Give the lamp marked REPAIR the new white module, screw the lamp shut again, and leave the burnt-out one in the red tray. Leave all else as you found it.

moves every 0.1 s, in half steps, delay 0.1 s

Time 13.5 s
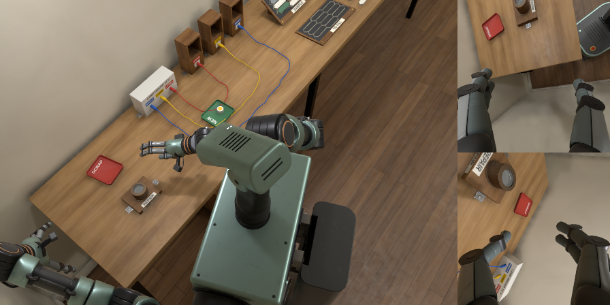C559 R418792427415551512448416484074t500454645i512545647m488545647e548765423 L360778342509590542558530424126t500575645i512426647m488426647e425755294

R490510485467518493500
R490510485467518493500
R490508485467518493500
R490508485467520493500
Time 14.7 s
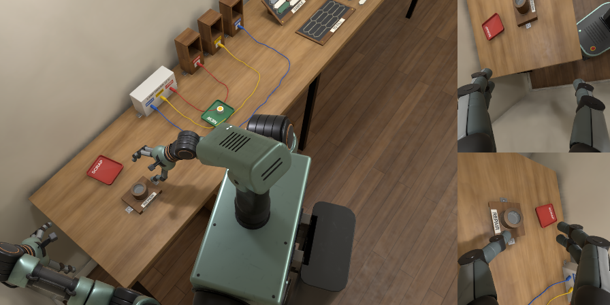C559 R411800418429570505448443564075t500453645i512545647m488545647e529779404 L360778342509590542558530424126t500575645i512426647m488426647e425755294

R491512487471524492500
R491510487473524491500
R492510488473524491500
R492512488473526491500
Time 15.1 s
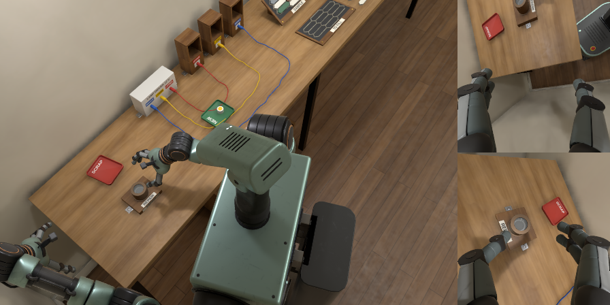C559 R409803416434575502459462583075t500453645i512545647m488545647e523781400 L360778342509590542558530424126t500575645i512426647m488426647e425755294

R492512488475526490500
R493512490474526489500
R493512490475528490500
R495514492476528489500
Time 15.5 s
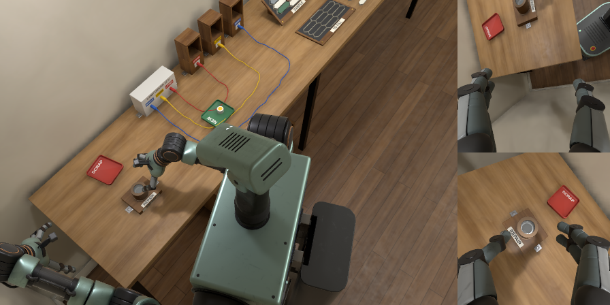C559 R407806413440580500475482595075t500453645i512545647m488545647e517782397 L360778342509590542558530424126t500575645i512426647m488426647e425755294

R496514493477526491500
R498514494479524490500
R501512497483520492500
R501510497487518494500
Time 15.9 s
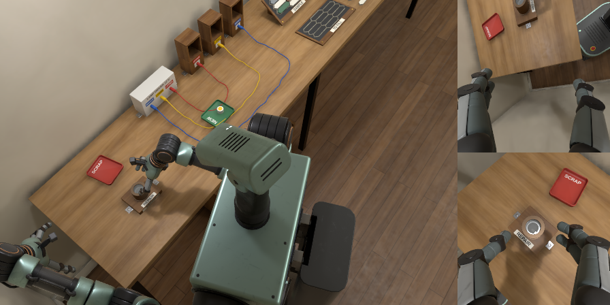C559 R406810412446584497493499600075t500453645i512545647m488545647e512782396 L360778342509590542558530424126t500575645i512426647m488426647e425755294

R502506499492512495500
R502502499495508496500
R502500499
hold
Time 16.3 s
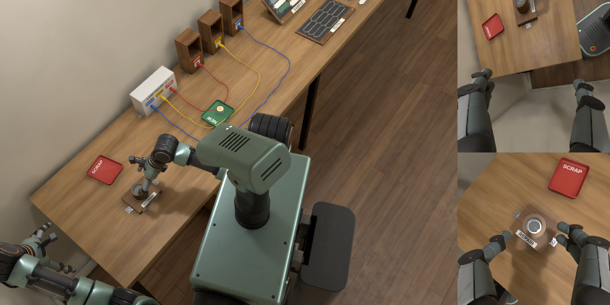C559 R406811412448585497499503600075t500453645i512545647m488545647e511782395 L360778342509590542558530424126t500575645i512426647m488426647e425755294

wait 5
R502500499
hold
hold
R503498501
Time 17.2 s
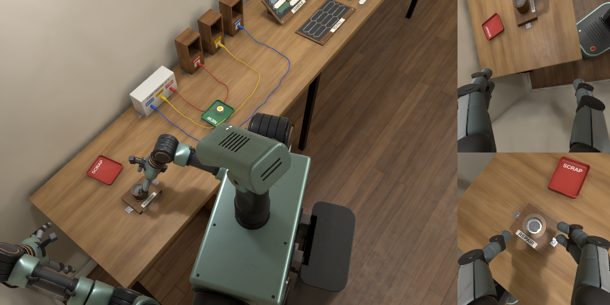C559 R406811412448585497498503600075t500453645i512545647m488545647e511782395 L360778342509590542558530424126t500575645i512426647m488426647e425755294

hold
R500498500499500498500t500504500i500496500m500496500
R497502499501500490500t500505500
R493508497501500480500t500503500i500497500m500497500
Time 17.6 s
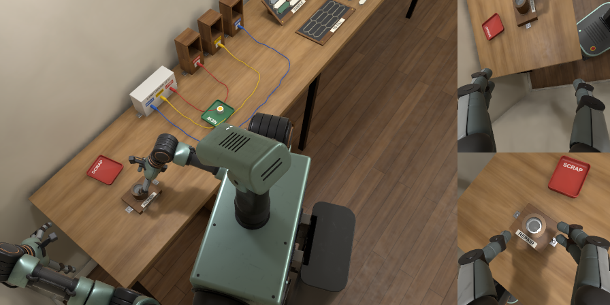C559 R406812413450587497498503600070t500456645i512543647m488543647e509782395 L360778342509590542558530424126t500575645i512426647m488426647e425755294

R488516496501500476500t500506500i500496500m500496500
R486522497501500476500t500500501i500499500m500499500
R484528498501500476500t500499500
R485530495501500476500i500501500m500501500
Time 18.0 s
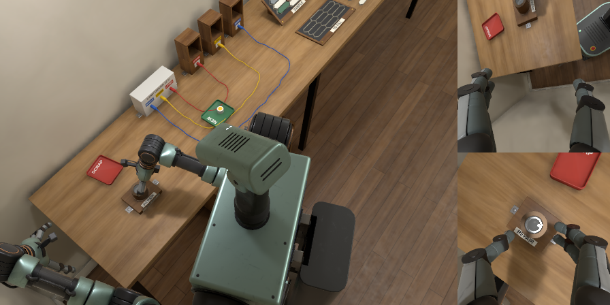C559 R403817412467594497499503600066t500458646i512541647m488541647e497781393 L360778342509590542558530424126t500575645i512426647m488426647e425755294

R483528496503500475500
R486528497504500476500
R489526498504500476500
R493524497501500476500
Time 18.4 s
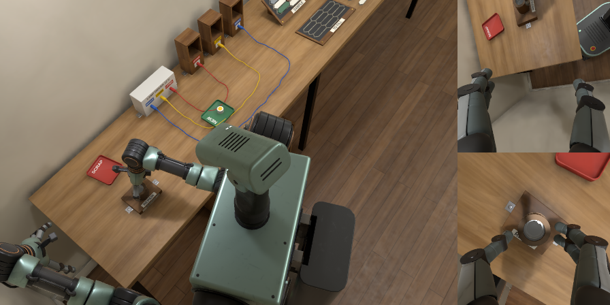C559 R400824412485599499499501600067t500457645i512541647m488541647e485777391 L360778342509590542558530424126t500575645i512426647m488426647e425755294

R496518498501500476500
R499514498502500477500
R500510500
R503506501
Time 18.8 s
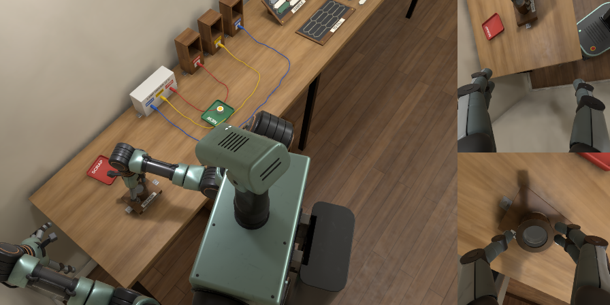C559 R399828412500600499499501600067t500457645i512541647m488541647e477773391 L360778342509590542558530424126t500575645i512426647m488426647e425755294

R504502499500500500500
hold
hold
hold
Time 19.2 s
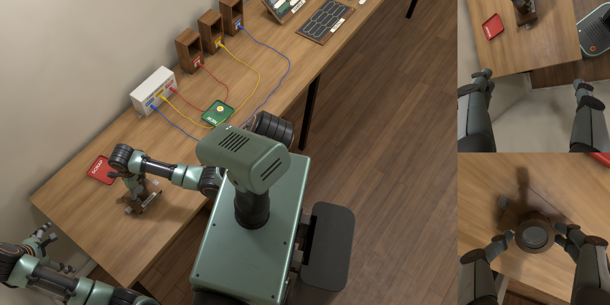C559 R400828412500600499499501600067t500457645i512541647m488541647e477773391 L360778342509590542558530424126t500575645i512426647m488426647e425755294

R500498500t500504500i500496500m500496500
R500498500t500505500i500495500m500495500
Rt500505500i500495500m500495500
Rt500505500i500495500m500495500
Rt500505500i500495500m500495500
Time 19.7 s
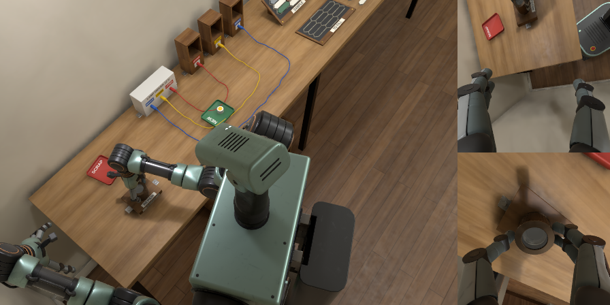C559 R400828412500600499499501600056t500463645i512536647m488536647e477773391 L360778342509590542558530424126t500575645i512426647m488426647e425755294

R502496499t500505500i500495500m500495500
Rt500505500i500499500m500495500
R502498499500496500500t500505499i500496499m500496499
R502498499500478500500t500514497i500489498m500490498
R502496499500452500500t500522494i500482496m500483496
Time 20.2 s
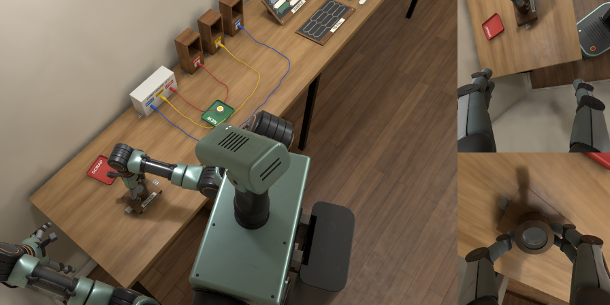C559 R400828412500600499493501600051t500466645i512534646m488534647e477773391 L360778342509590542558530424126t500575645i512426647m488426647e425755294

R502496499500424500500t500524493i500481496m500481496
R502496499500406500500t500525492i500479495m500481495
R502496499500398500500t500524493
R501496497500394500500
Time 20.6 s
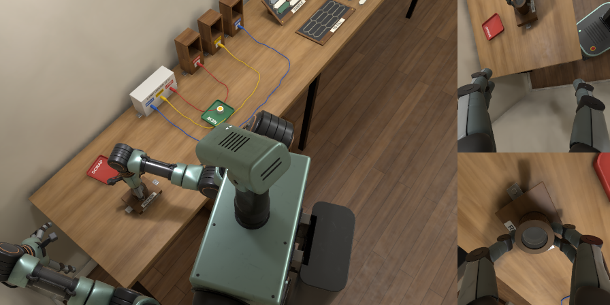C559 R400828412501600500436501577049t500467645i512534646m488533646e476773391 L360778342509590542558530424126t500575645i512426647m488426647e425755294

R501496497500392500500
R501496497500394500500
R501496497498394501500
R502496496498394501500
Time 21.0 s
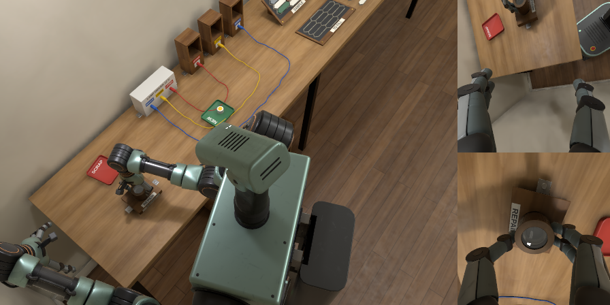C559 R400828412501600500402501520049t500467645i512534646m488533646e476773391 L360778342509590542558530424126t500575645i512426647m488426647e425755294

R502496496500392500500
R502496496500394500500
R502496496500394500500
R503496498500394500500
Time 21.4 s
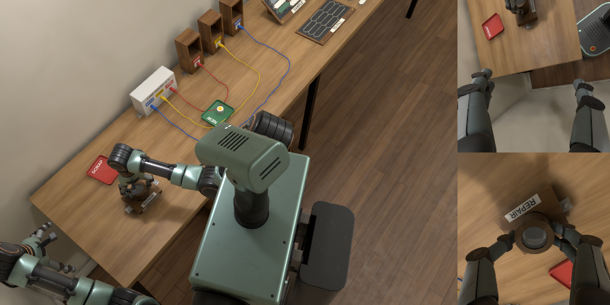C559 R399828412500600500416500445049t500467645i512534646m488533646e477773391 L360778342509590542558530424126t500575645i512426647m488426647e425755294

R503496498500396500500
R503496498500396500500
R503496498500394500500
R503496498502394499500
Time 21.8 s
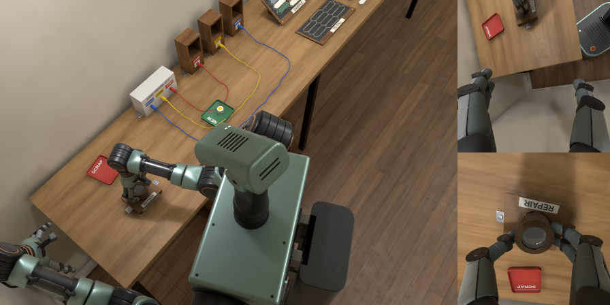C559 R399828412500600501477500403049t500467645i512534646m488533646e477773391 L360778342509590542558530424126t500575645i512426647m488426647e425755294

R503496498502394499500
R503496498500394500500
R504496499500396500500
R504496499500398500500
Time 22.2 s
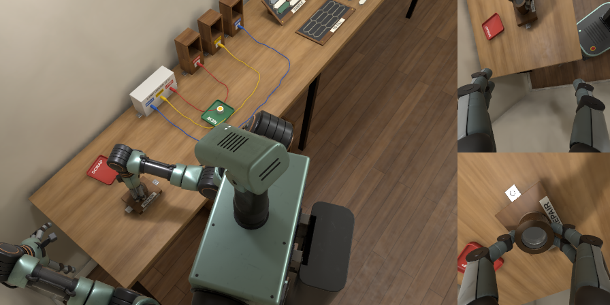C559 R399828412500600500552501415049t500467645i512534646m488533646e477773391 L360778342509590542558530424126t500575645i512426647m488426647e425755294

R504496499500416500500
R504496499500440500500
R504496499500468500500
hold
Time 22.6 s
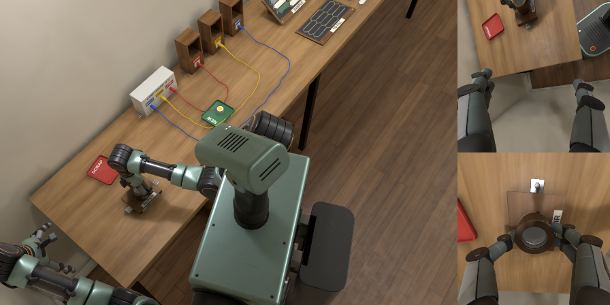C559 R399828412499600500589501454049t500467645i512534646m488533646e477773391 L360778342509590542558530424126t500575645i512426647m488426647e425755294

R504496502502498499500
hold
hold
R504498502t500519495i500484497m500486497
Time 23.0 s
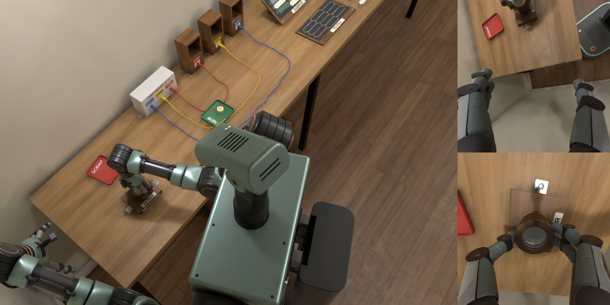C559 R399828412500600500590500456049t500467645i512534646m488533646e476773391 L360778341509590543558530424126t500575645i512426647m488426647e425755294

Rt500506499i500495499m500495499
Rt500499500i500501500m500501500
R504498502500506500500t500498500i500502500m500502500
R504500502500526500500t500497500i500503500m500503500
R503500501500550500500t500497500i500504500m500504500
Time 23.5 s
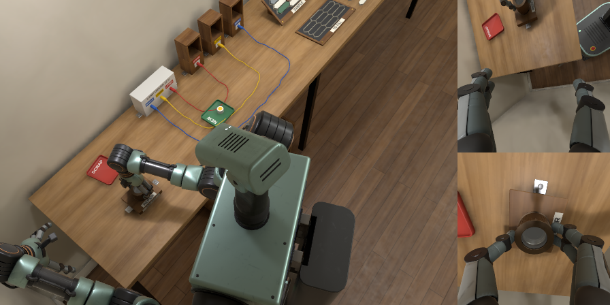C559 R399828412500600500586500450055t500463645i512536646m488535646e476773391 L360778341509590543558530424126t500575645i512426647m488426647e425755294

R503498501500576500500t500495500m500505500
R502496499500596500500t500497500
R503498498501604502500t500498500m500502500
R503498498501606502500
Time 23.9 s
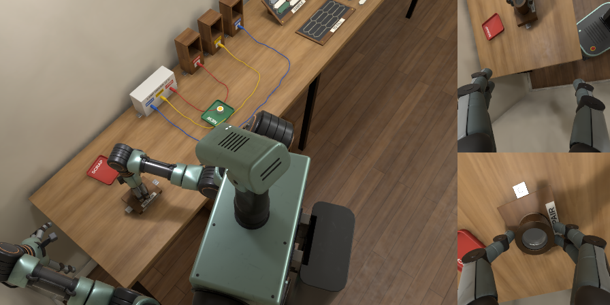C559 R399828412500600501530501405062t500460645i512539646m488540646e477773391 L360778342509590542558530424126t500575645i512426647m488426647e425755294

R504498499500608500500
R503496501500608500500
R502498499500606500500
R502498499500608500500
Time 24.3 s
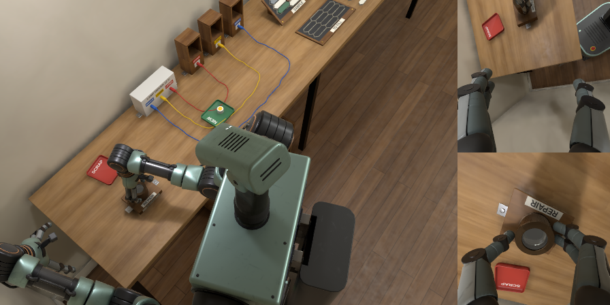C559 R400828412501600501463501407062t500460645i512539646m488540646e476773391 L360778342509590542558530424126t500575645i512426647m488426647e425755294

R503498498498608501500
R503498498500608500500
R503498498500608500500
R502496499501608502500
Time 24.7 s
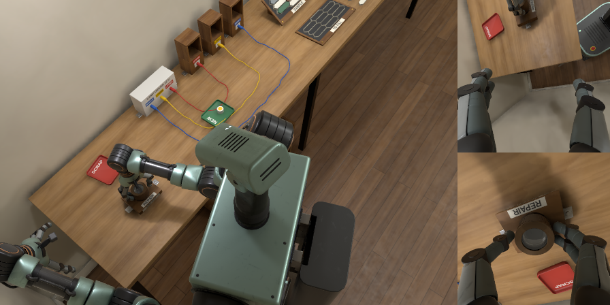C559 R400828412501600500408501462062t500460645i512539646m488540646e476773391 L360778342509590542558530424126t500575645i512426647m488426647e425755294

R503498498501606502500
R503498498500608500500
R502498499500606500500
R500498500500608500500
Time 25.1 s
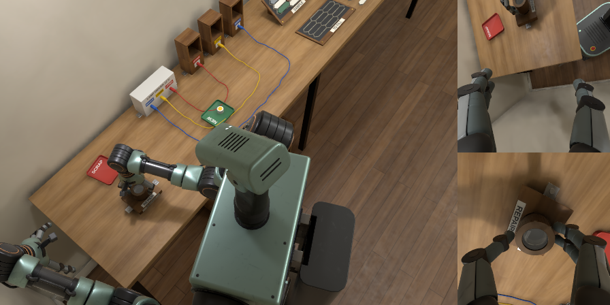C559 R400828412501600500407501538062t500460645i512539646m488540646e476773391 L360778342509590542558530424126t500575645i512426647m488426647e425755294

R502498499500606500500
R502498499500608500500
R502498499501606502500
R502498499501606502500
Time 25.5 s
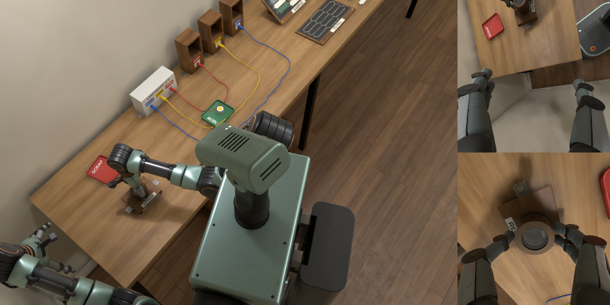C559 R399828412500600500461500592062t500460645i512539646m488540646e476773391 L360778342509590542558530424126t500575645i512426647m488426647e425755294

R502498499500608500500
R502496499500606500500
R500496500500606500500
R502498499500608500500
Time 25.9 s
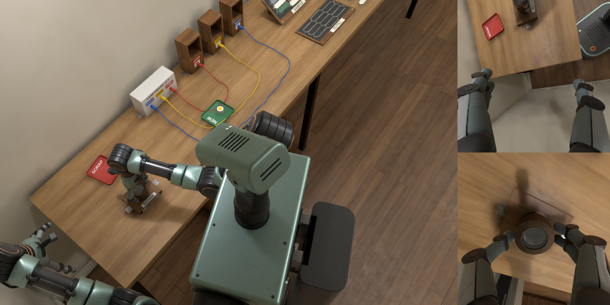C559 R399828412500600499537500593062t500460645i512539646m488540646e476773391 L360778342509590542558530424126t500575645i512426647m488426647e425755294

R500498500500608500500
R502498499501604502500
R503498501501608502500
R503498501500602500500
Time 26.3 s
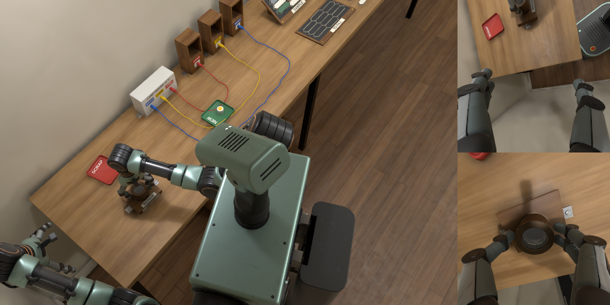C559 R399828412499600500592501539062t500460645i512539646m488540646e477773391 L360778342509590542558530424126t500575645i512426647m488426647e425755294

R501496502500586500500
R502496499500562500500
R502498499500532500500
R502498499500512500500
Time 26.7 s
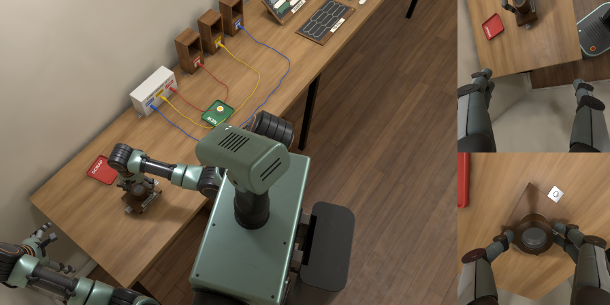C559 R399828412500600500600500493062t500460645i512539646m488540646e477773391 L360778342509590542558530424126t500575645i512426647m488426647e425755294

hold
hold
R503500501t500504500i500496500m500496500
Rt500505500i500495500m500495500
Rt500505500i500495500m500495500
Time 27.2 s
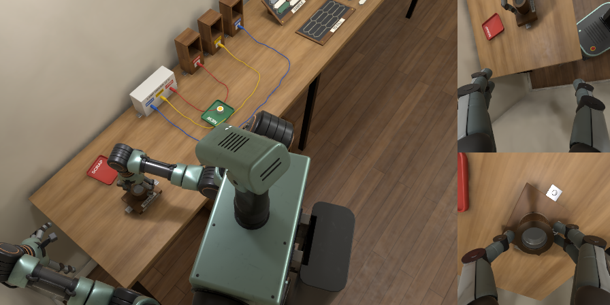C559 R399828412500600500600500492059t500461645i512538646m488538646e477773391 L360778342509590542558530424126t500575645i512426647m488426647e425755294

Rt500505500i500495500m500495500
Rt500499500i500495500m500495500
R502498499500496500500t500501500i500499500m500499500
R502498499500476500500t500510498i500494499m500494499
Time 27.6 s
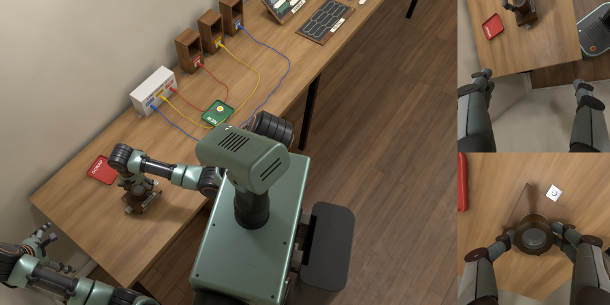C559 R399828412500600500600500493054t500463645i512534647m488534647e477773391 L360778342509590542558530424126t500575645i512426647m488426647e425755294

R502498499500452500500t500520495i500487497m500488497
R502498499500424500500t500526493i500481496m500482496
R503496498500404500500t500524493
R503496498500394500500t500525493i500480495m500481496
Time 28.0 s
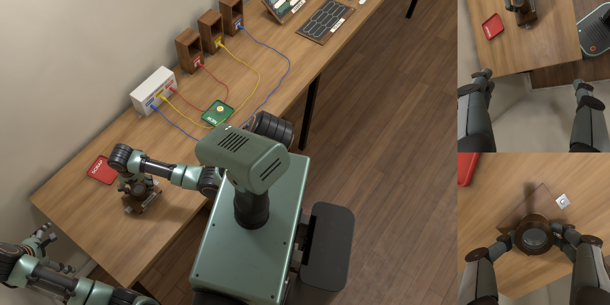C559 R399828412500600500591500542050t500466645i512533646m488533646e477773391 L360778342509590542558530424126t500575645i512426647m488426647e425755294

R504496499500392500500
R504496499500392500500
R504496499500394500500
R504496499500394500500
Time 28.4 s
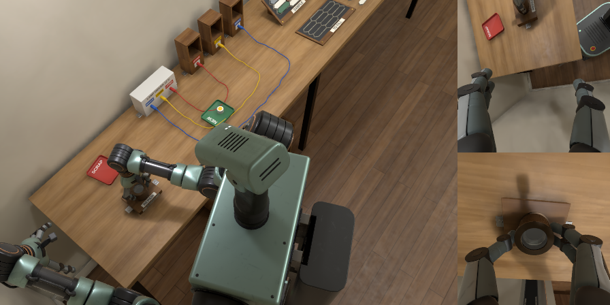C559 R399828412500600500534500594050t500466645i512533646m488533646e477773391 L360778342509590542558530424126t500575645i512426647m488426647e425755294

R504496499500392500500
R504496499500392500500
R504496499500390500500
R504496499500392500500
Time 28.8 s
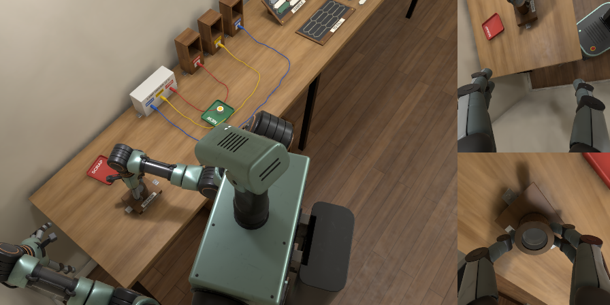C559 R399828412500600500458500591050t500466645i512533646m488533646e477773391 L360778342509590542558530424126t500575645i512426647m488426647e425755294

R504496499500392500500
R503496501500392500500
R503496501500392500500
R503496501500392500500
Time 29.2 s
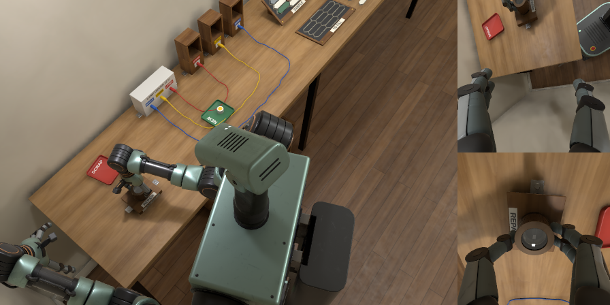C559 R400828412500600500406500534050t500466645i512533646m488533646e477773391 L360778342509590542558530424126t500575645i512426647m488426647e425755294

R503496501500394500500
R503496501500394500500
R503496501500392500500
R503496501500392500500
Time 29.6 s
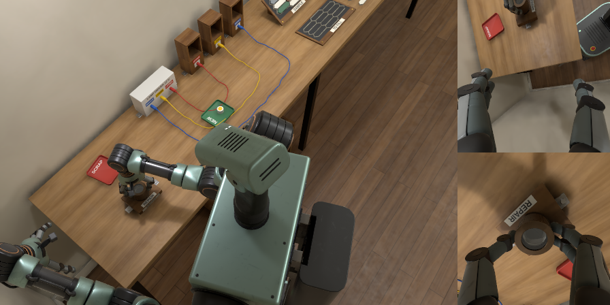C559 R400828412500600500409500458050t500466645i512533646m488533646e477773391 L360778342509590542558530424126t500575645i512426647m488426647e425755294

R503496501500394500500
R503496501500394500500
R503496501502394499500
R503496501502394499500
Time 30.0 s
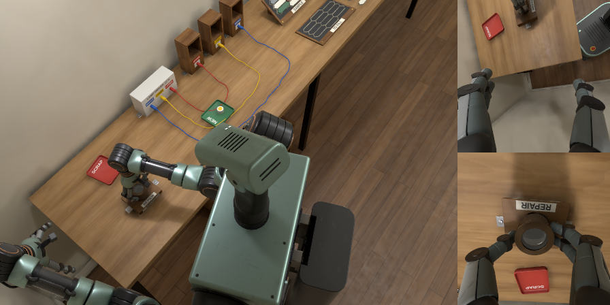C559 R399828412500600500466500406050t500467645i512533646m488533646e477773391 L360778342509590542558530424126t500575645i512426647m488426647e425755294

R502496499500394500500
R502496499500392500500
R502496499500392500500
R502496499500392500500
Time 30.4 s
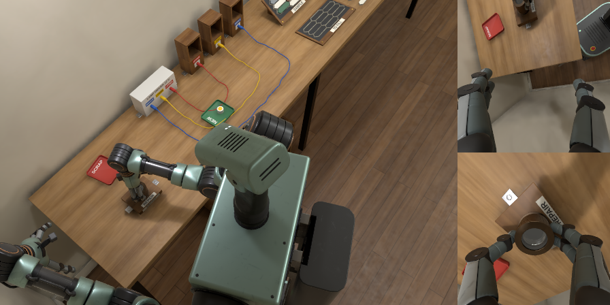C559 R399828412500600500550500414050t500466645i512533646m488533646e477773391 L360778342509590542558530424126t500575645i512426647m488426647e425755294

R502496499500396500500
R502496499501414502500
R502496499501438502500
R503496501500466500500
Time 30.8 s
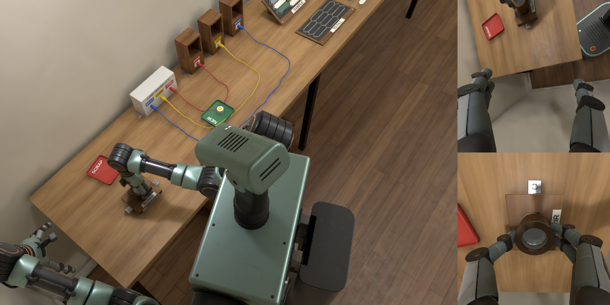C559 R399828412499600500588501453050t500466645i512533646m488533646e477773391 L360778342509590542558530424126t500575645i512426647m488426647e425755294

R503496501500488500500
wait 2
R503498501t500512497i500490498m500490498
Rt500501500i500499500m500500501
Rt500499500i500501500m500501500
R502500499500504500500t500498500i500503500m500503500
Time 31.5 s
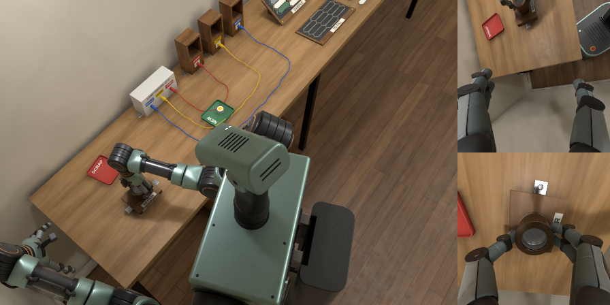C559 R399828412499600500589500455052t500465645i512534646m488534647e477773391 L360778341509590543558530424126t500575645i512426647m488426647e425755294

R502500499500524500500t500497500i500504500m500504500
R502498499500548500500t500495500i500505500m500505500
R504498499500574500500i500503500
R504498499500594500500m500502500
